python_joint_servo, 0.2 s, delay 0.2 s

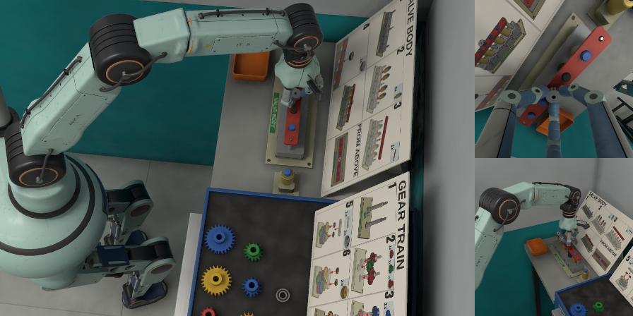R joints 9 25 73 2 73 -167, 544 -81 112, 0 0 -100, -93 38 0, 20, tips 0 -18 146, 16 8 146, -15 9 145. Torso joints 203. Base. Camera 170 -748 1458, 13 39 -91, 92 -40 -4
arm.servo_j([0.152, 0.433, 1.266, 0.030, 1.266, -2.915])
arm.gripper.move(0.020)
arm.move_thumb(0.000, -0.018, 0.146)
arm.move_index(0.016, 0.008, 0.146)
arm.move_middle(-0.015, 0.009, 0.145)
torso.move(0.203)
base.move(0.000, 0.000, 0.000)

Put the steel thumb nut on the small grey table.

arm.servo_j([0.152, 0.428, 1.249, 0.030, 1.287, -2.913])
arm.gripper.move(0.005)
arm.move_thumb(0.000, -0.007, 0.140)
arm.move_index(0.002, 0.000, 0.138)
arm.move_middle(-0.001, 0.002, 0.138)
